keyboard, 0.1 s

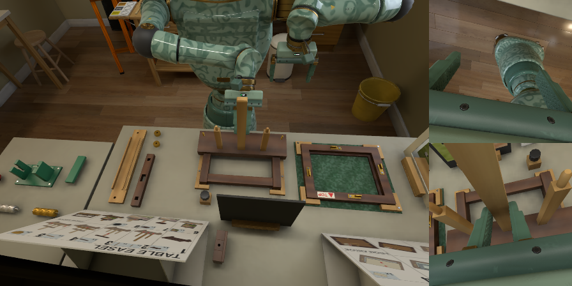R 40 574 453, -9 71 -70, -99 -1 12, 25. L 215 540 642, 0 100 0, -99 0 12, 110. Base. Camera 1584, -6 81 58, 100 8 0

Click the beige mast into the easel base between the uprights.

R> f1 x25
